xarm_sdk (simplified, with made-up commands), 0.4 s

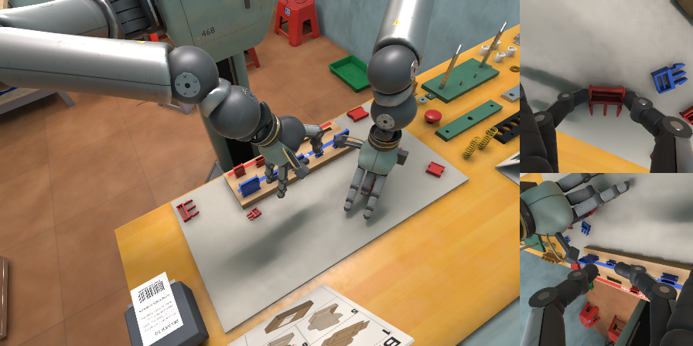R 530 -19 175, 1 58 -81, -1 -81 -58, 18, tips 0 -19 144, 23 101 131, 0 17 147, -23 103 129. L 591 121 37, 0 1 -100, -52 85 1, 36, tips 0 28 145, 23 -96 135, 0 -26 146, -23 -96 134. Base. Camera 841 -244 646, -56 20 -80, 48 87 -12
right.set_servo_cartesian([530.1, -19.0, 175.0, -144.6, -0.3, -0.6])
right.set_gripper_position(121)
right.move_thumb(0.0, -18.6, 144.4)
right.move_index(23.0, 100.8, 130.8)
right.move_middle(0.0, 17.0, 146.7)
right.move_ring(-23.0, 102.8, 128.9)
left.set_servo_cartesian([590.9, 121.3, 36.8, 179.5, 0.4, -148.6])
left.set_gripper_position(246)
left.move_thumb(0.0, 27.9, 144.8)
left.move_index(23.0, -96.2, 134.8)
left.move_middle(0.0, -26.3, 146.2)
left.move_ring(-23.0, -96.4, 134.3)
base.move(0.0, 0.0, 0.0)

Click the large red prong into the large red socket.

right.set_servo_cartesian([529.9, -17.6, 173.7, -144.6, -0.3, -0.6])
right.set_gripper_position(125)
right.move_thumb(0.0, -19.0, 144.5)
right.move_index(23.0, 103.1, 128.6)
right.move_middle(0.0, 17.3, 146.6)
right.move_ring(-23.0, 102.8, 128.8)
left.set_servo_cartesian([582.2, 110.3, 83.2, 184.2, -3.7, -137.9])
left.set_gripper_position(144)
left.move_thumb(0.0, 12.7, 140.7)
left.move_index(23.0, -84.6, 142.0)
left.move_middle(0.0, -6.4, 140.2)
left.move_ring(-23.0, -89.4, 139.3)
